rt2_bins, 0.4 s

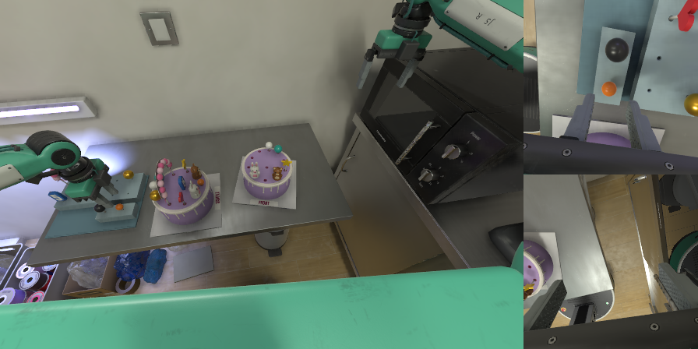R 653 -379 349, 0 1 -100, 0 -100 -1, 110. L 477 438 107, 0 0 -100, 100 6 0, 38. Base. Camera 130 -5 634, 61 -4 -79, -7 -100 0

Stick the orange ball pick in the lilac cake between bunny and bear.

0 128 128 128 128 128 128 0 126 128 97 128 128 126 167 128 128 128
